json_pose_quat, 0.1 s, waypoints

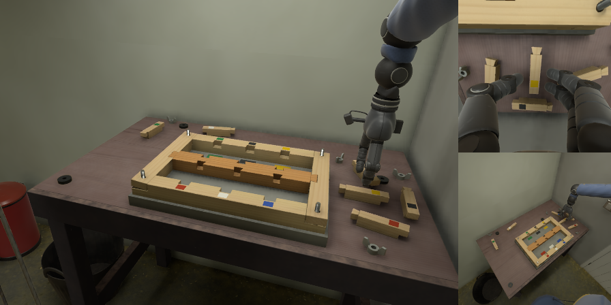R 655 -735 87, -1 1 -100, 100 -8 -1, 43, tips 0 -34 176, 15 32 178, -15 32 178. Base. Camera -142 -558 499, 87 22 -45, 26 -97 3
{"arm": {"position": [0.655, -0.735, 0.087], "rotation": [0.007, -0.736, -0.677, -0.001], "gripper": 0.043, "thumb": [0.000, -0.034, 0.176], "index": [0.015, 0.032, 0.178], "middle": [-0.015, 0.032, 0.178]}, "base": [0.000, 0.000, 0.000]}

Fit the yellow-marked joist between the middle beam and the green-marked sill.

{"arm": {"position": [0.656, -0.739, 0.065], "rotation": [0.003, -0.736, -0.677, 0.000], "gripper": 0.044, "thumb": [0.000, -0.034, 0.177], "index": [0.015, 0.033, 0.178], "middle": [-0.015, 0.033, 0.178]}, "base": [0.000, 0.000, -0.001]}
